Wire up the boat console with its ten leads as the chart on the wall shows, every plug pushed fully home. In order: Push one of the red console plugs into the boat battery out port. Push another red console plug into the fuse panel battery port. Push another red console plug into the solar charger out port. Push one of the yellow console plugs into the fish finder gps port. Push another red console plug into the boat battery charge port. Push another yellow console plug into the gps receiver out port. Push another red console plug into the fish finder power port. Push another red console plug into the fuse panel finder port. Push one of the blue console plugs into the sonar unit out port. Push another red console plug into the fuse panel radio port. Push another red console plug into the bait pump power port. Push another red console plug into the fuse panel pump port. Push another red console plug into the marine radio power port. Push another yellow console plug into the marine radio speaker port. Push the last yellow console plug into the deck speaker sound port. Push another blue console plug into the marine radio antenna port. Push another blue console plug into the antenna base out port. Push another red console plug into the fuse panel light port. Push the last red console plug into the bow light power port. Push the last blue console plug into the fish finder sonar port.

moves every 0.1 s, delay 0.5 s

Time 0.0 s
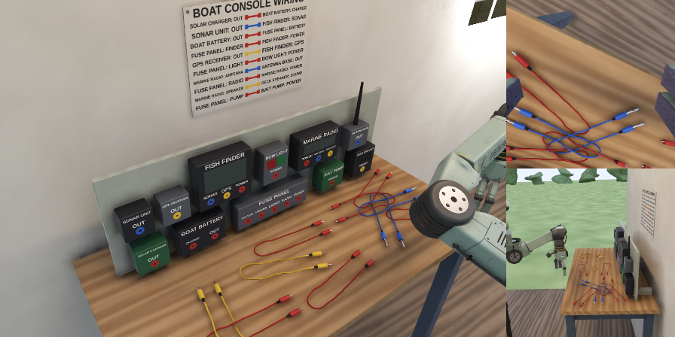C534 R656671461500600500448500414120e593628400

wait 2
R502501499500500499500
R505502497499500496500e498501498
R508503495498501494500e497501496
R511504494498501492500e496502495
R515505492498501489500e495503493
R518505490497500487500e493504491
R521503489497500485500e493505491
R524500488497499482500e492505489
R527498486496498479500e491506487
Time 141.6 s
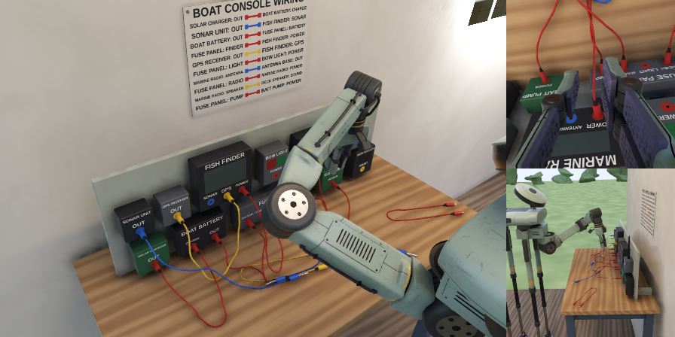C534 R557654475493598519404498474022e513630393

R487523477500541501500e494517469
R486532477501541501500e494525470
R487542479501537501500e493539477
R488552484501531501500e494548482
R491553490501523500500e497544486
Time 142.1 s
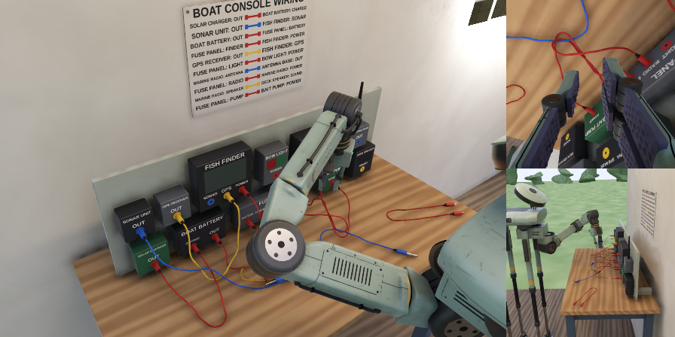C534 R551659463504598521410495542023e508636377

R494546494500515500500
R496535496500509501500
R497526497500506501500
R498515499500503500500
R499506500500501500500
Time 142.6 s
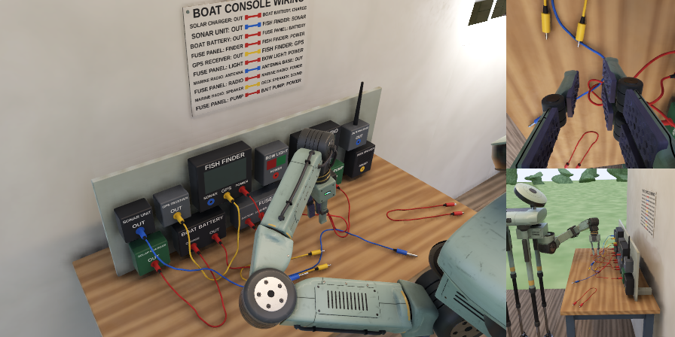C534 R543679451516597516459492591022e505654363

R500501500
hold
hold
R501505501
R501510502500499500500
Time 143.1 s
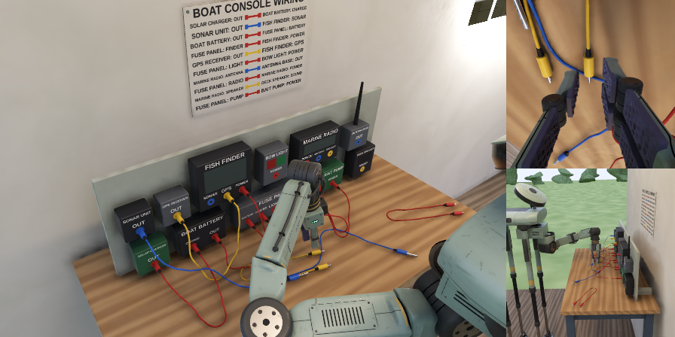C534 R541697449519597513476491597022e505667360

R501515503500498500500
R501518502500498500500e501507499
R501518501e501507497
R500516501500499500500e501507497
R500512501
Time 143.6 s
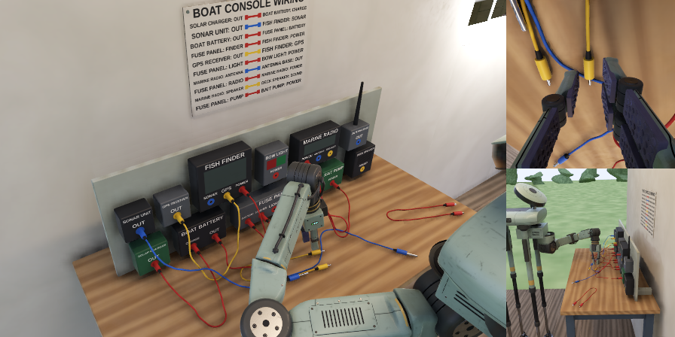C534 R541699450518597513475491597022e505669360

R500508500
R500504500
hold
hold
R500502500500500500490
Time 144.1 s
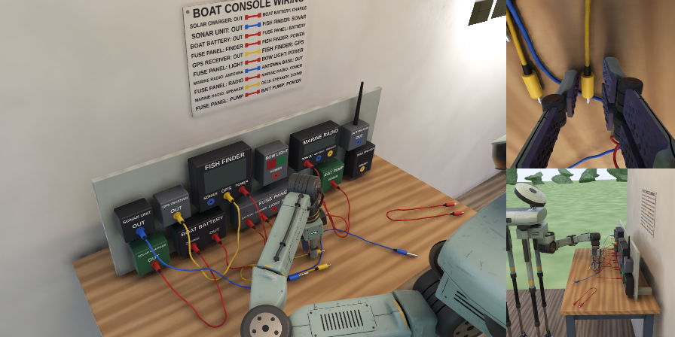C534 R542708451518597513473492596022e505672359

R500502500500500500490
R500502500500500500490
R500502499500500500482
hold
hold
hold
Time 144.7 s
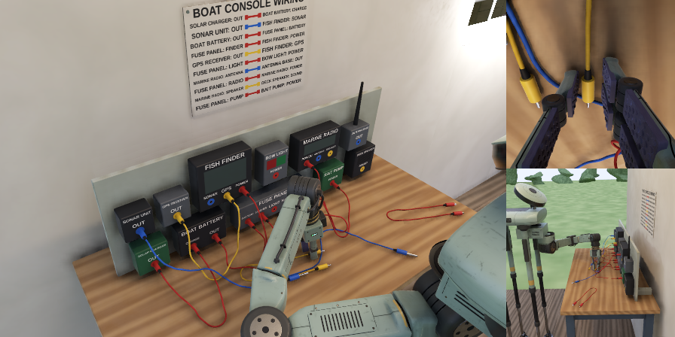C534 R542708451518597514473491596018e505673359

hold
hold
hold
R502497499
R504488499
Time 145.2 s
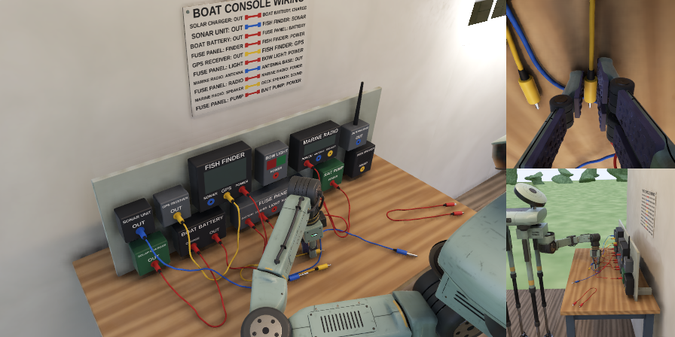C534 R542708451517597514473491596012e506673359

R510477499500498500500
R517468499499494500500
R525461500499488500500
R533455501499482499500e498460516
R538453504499476499500e500452520
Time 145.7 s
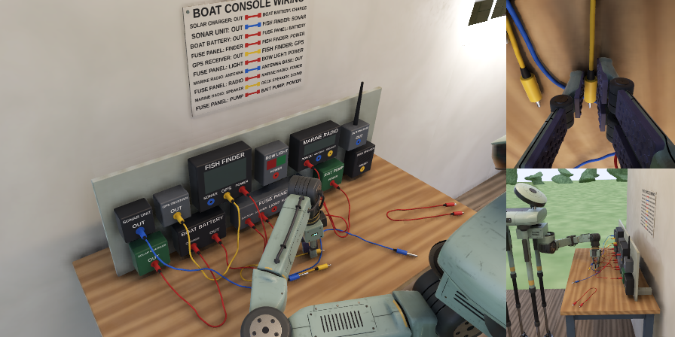C534 R542706451518597514473491596011e505672359

R541453511499470498500e505446529
R539458521499465498500e510443534
R537462532499460498500e517439541
R532469539500458498500e523447545
R528474544501456498500e523470556
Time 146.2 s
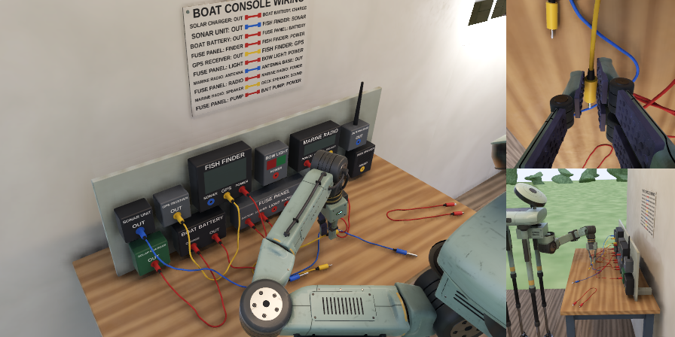C534 R557684451513598517447492585011e505654368

R521481547501457498500e523486558
R513488552501456498500e525493557
R502497554501458498500e525494547
R490506556502460498500e522497538
R482510553503466499500e516509534
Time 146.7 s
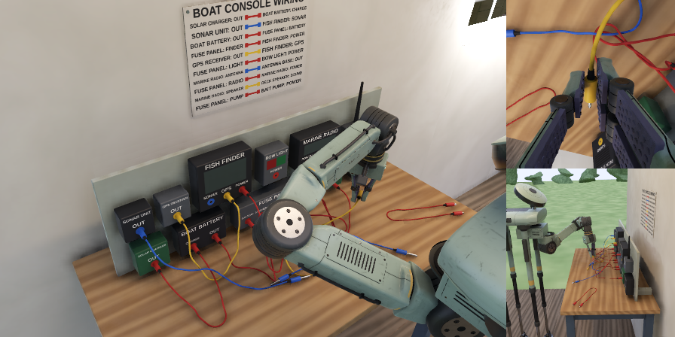C534 R576665468501598521404495527011e514626392

R480511544502476499500e511515527
R482509534502485500500
R485506523
R490503513501499501500
R494502505
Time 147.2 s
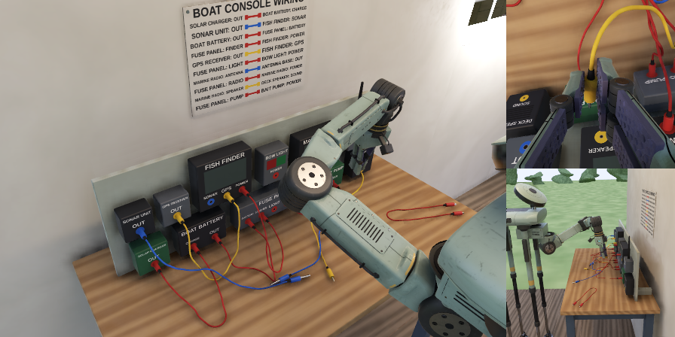C534 R577664497490598518411499455011e527625417

R498501501500500500500
hold
hold
R497501503500499500500
R495501506
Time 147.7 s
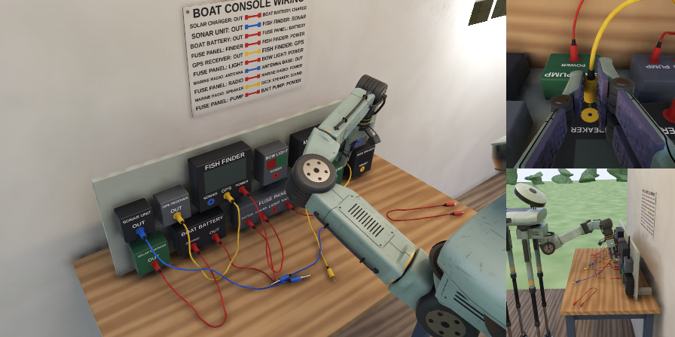C534 R570667508487598518418500443011e530628423

R496500507
R497500505
R498500504
R498500503
hold
hold
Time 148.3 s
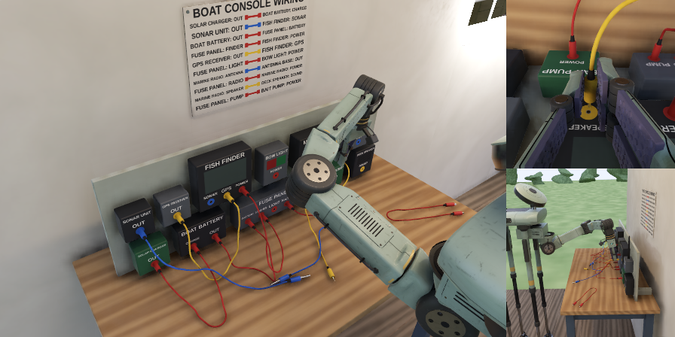C534 R569667510488598517418500442011e531629424

hold
R498500503
R496500505
R495500506500499500500
R495500506
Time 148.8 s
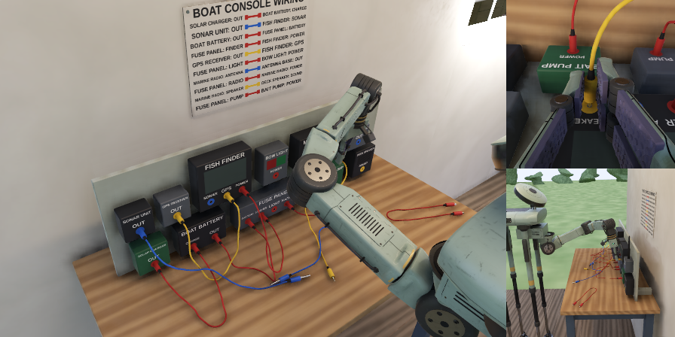C534 R568667511488598517418500442011e531629425

R495501507
R494501507
R495501507
hold
R499501501
R500501498
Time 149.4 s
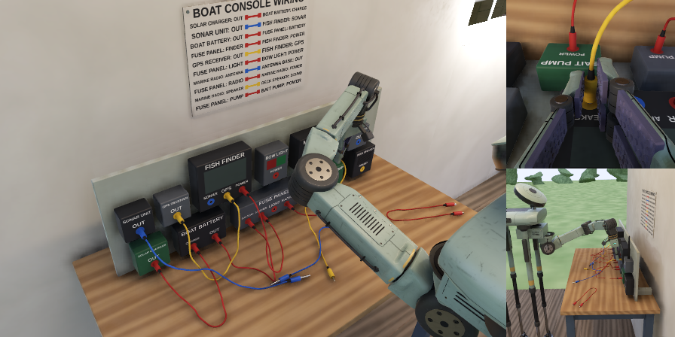C534 R567667513488598516419500442011e532629426

R501501497
hold
hold
R501500498499500500511
hold
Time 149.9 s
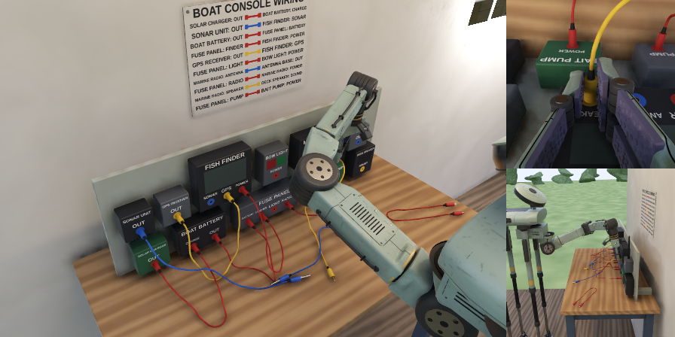C534 R567667514488598517419500442011e532630426

hold
hold
R502498496e500495497
R507494490
R512486482
